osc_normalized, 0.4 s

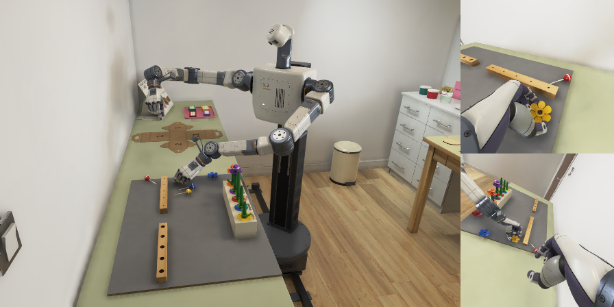R 470 -450 276, -10 17 -98, 84 54 0, 17, tips 15 24 125, 15 70 125, 6 43 74, -10 40 66, -21 39 60. L 580 -249 25, 1 -58 -81, -100 2 -3, 27, tips 15 -16 124, 15 -73 126, 7 -43 70, -10 -40 62, -21 -39 56. Base. Camera 1625 765 806, -75 -52 -41, -57 82 1

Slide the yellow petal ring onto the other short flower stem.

[0.000, 0.000, 0.000, 0.000, 0.000, 0.000, 0.63, 0.000, 0.000, 0.000, 0.000, 0.000, 0.000, 0.000, 0.000, 0.000, 0.000, 0.000, 0.000, 0.000, 0.000, 0.000, 0.041, 0.078, 0.298, 0.002, 0.001, 0.037, 0.73, 0.005, 0.029, 0.005, 0.001, -0.022, 0.002, 0.000, -0.006, -0.016, 0.000, -0.005, -0.008, -0.003, 0.003, -0.012, 0.000, 0.000, 0.000]
